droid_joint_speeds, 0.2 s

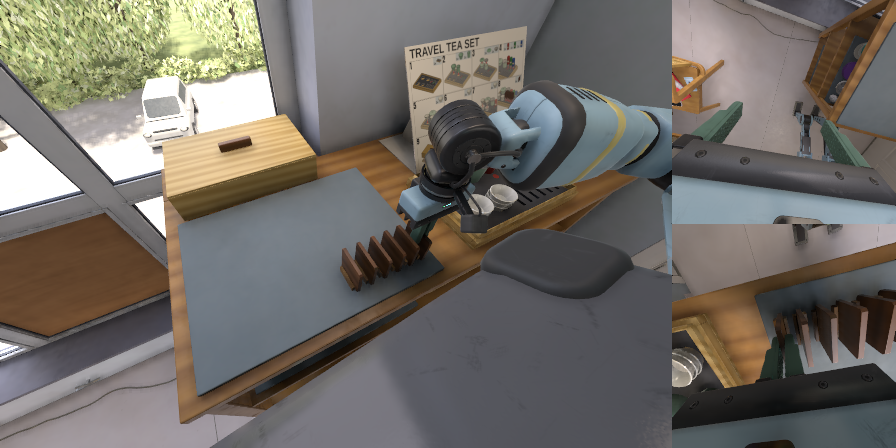R joints 114 76 -84 136 -91 91 63, 358 -319 62, 0 -1 -100, 6 100 -1, 5. L joints 9 126 37 101 125 -94 30, 445 380 293, 0 0 -100, 0 -100 0, 110. Torso joints 365. Base. Head -30 51. Camera 195 -38 441, 55 -32 -78, -50 -87 0

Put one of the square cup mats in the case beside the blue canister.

[0.15, 0.06, 0.17, -0.01, 0.25, 0.19, -0.06, 1.00, 0.00, 0.00, 0.00, 0.00, 0.00, 0.00, 0.00, 0.00, 0.000, 0.000, 0.000, 0.00, 0.00, 0.00]
